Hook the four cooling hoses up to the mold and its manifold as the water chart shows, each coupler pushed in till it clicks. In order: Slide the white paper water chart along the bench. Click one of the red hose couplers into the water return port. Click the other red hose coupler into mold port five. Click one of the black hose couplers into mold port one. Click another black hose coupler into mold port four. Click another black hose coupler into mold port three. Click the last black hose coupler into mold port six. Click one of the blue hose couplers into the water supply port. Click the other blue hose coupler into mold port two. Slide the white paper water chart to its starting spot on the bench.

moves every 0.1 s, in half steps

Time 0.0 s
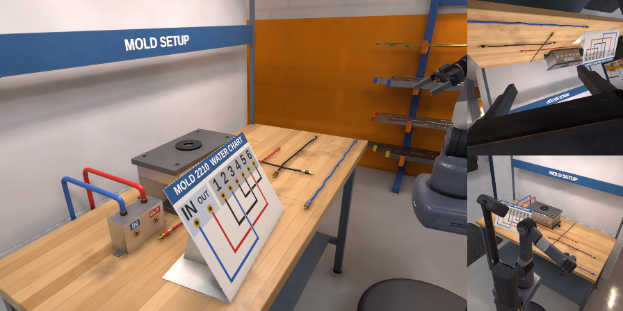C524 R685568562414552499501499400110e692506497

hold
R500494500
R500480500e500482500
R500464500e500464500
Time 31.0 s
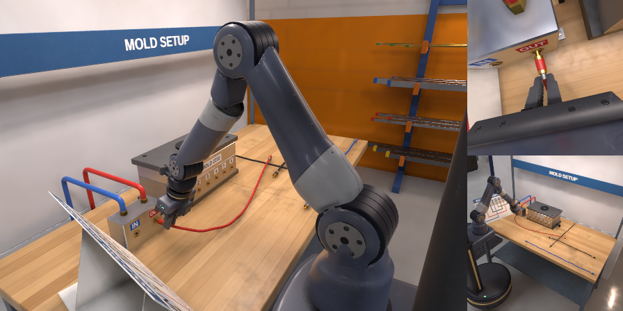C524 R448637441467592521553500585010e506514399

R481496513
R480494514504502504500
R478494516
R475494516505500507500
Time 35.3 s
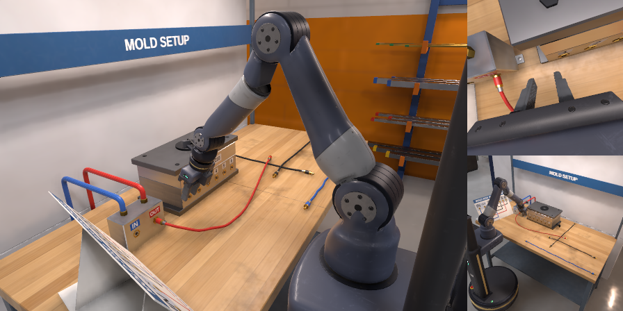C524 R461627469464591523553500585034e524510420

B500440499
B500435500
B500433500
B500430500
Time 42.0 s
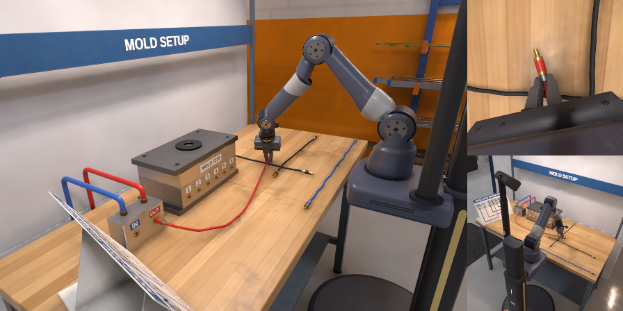C524 R535648578509594533597500474010e573525534

R503484500
R502470501
R502464501
R500474500
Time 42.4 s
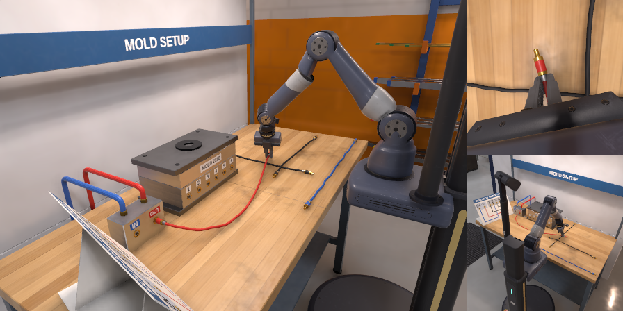C524 R535642578509594533597500474010e576522533

hold
hold
hold
R499482492499492504500
R494464479496486507500
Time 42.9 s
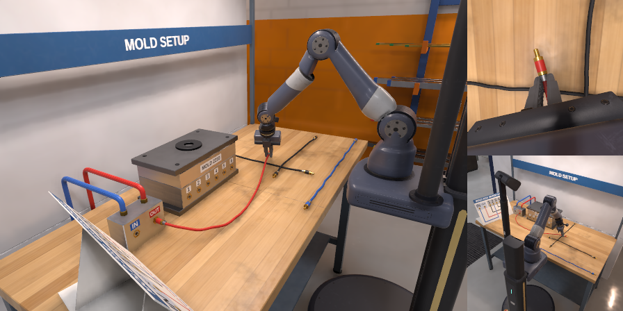C524 R534641577508594533597500477010e577520532

R488456465495478512500
R481462454494470513500
R480474447494466513500
R476482442494466513500
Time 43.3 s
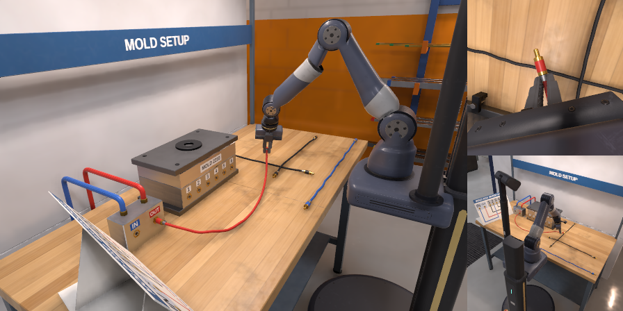C524 R530633568493595529600508497010e584512526

R475490438495466512500
R472496435496464507500
R470498434498464506500
R471500432500464506500
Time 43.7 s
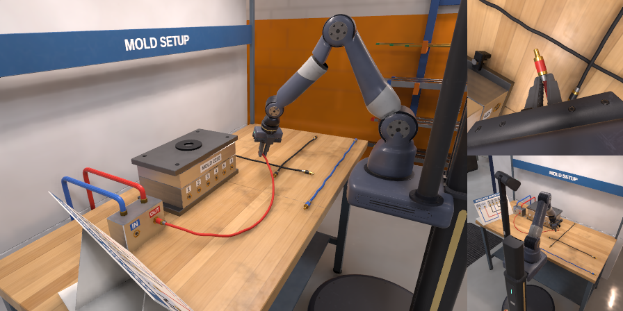C524 R525632556481595524597514520010e585510521

R470500428503462505500
R468500430503464503500
R466500430504464501500
R464502431507464501500
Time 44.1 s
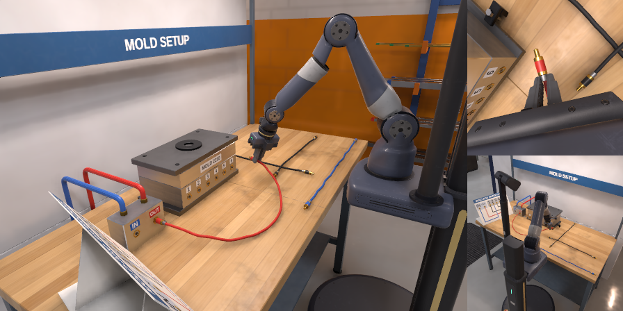C524 R516632539472594520586515549010e583510514

R460502433507464501500
R456502435508464499500
R452502442511466496500
R454504446513468498500
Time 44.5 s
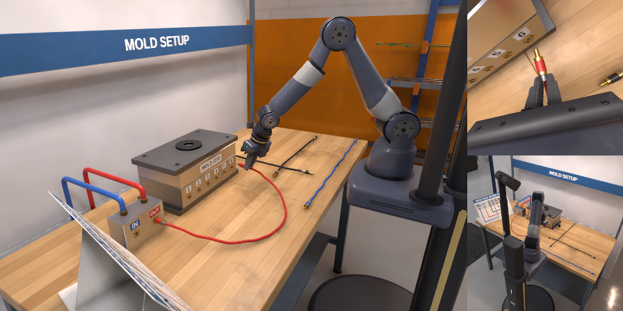C524 R507633524468593519570510571010e578512507

R462506456513472498500
R468510464511474496500
R474514475508482497500
R482514487505488497500
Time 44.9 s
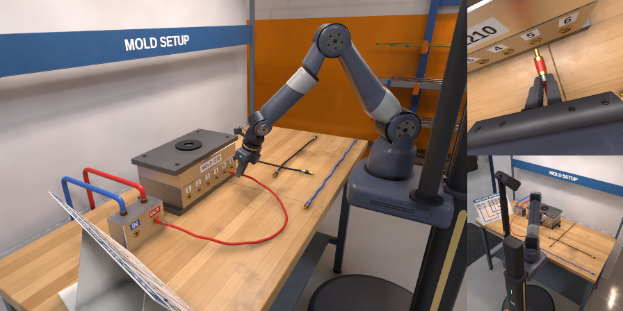C524 R499635516467592520557502582010e573517503

R491508495503494500500
hold
hold
hold
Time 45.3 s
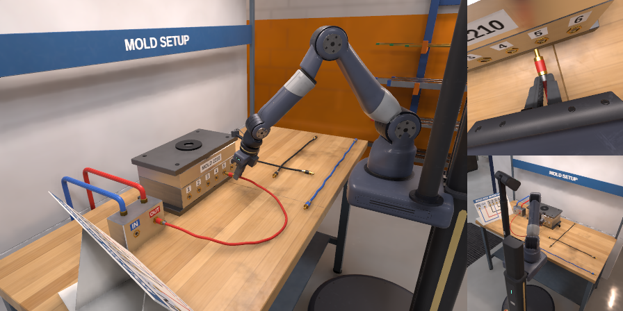C524 R497637515467592521554500584010e572518502

hold
hold
hold
R503496503
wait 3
R502502510500498500500
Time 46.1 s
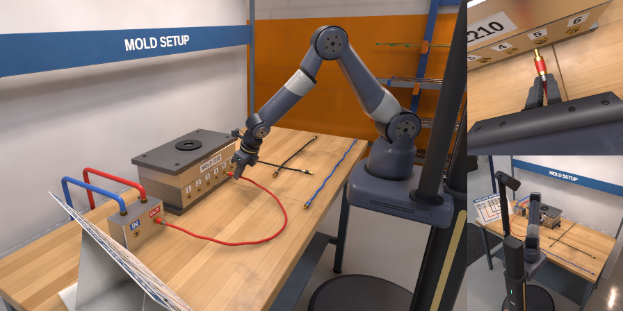C524 R497637516467592521554500584010e572518502

R504504517
R504504517
R504502514
R501502508
